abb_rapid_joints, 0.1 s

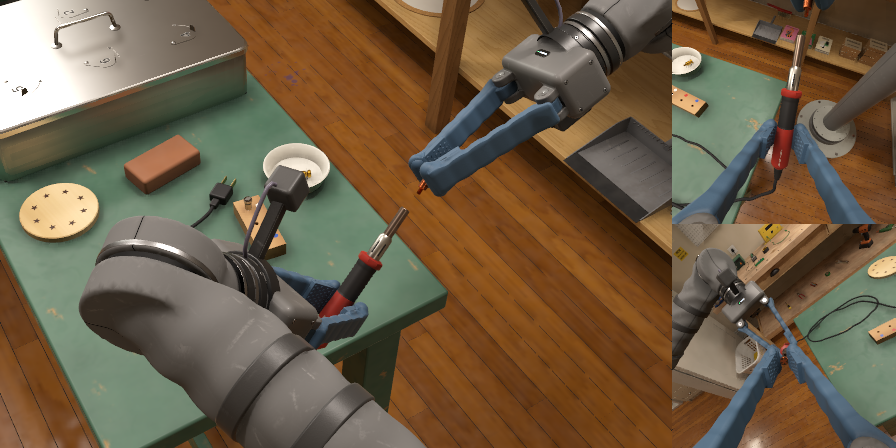R joints 94 35 -96 122 48 -46 -76, 542 81 1100, 55 71 -43, 57 -70 -42, 8. L joints 73 34 -60 59 -111 126 47, 592 184 1001, -31 -64 -71, -90 44 0, 19. Camera 451 641 1627, 21 -65 -73, -94 -34 4
T_ROB_R: MoveAbsJ [94.5,35.1,-96.4,122.4,48.1,-45.6,-75.8], vmax, fine, tool0;
T_ROB_R: g_MoveTo 8.4;
T_ROB_L: MoveAbsJ [72.7,34.3,-60.1,59.4,-111.4,126.1,47.4], vmax, fine, tool0;
T_ROB_L: g_MoveTo 19.0;

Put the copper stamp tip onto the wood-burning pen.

T_ROB_R: MoveAbsJ [94.1,34.6,-96.4,121.8,47.7,-45.5,-75.8], vmax, fine, tool0;
T_ROB_R: g_MoveTo 0.0;
T_ROB_L: g_MoveTo 0.4;
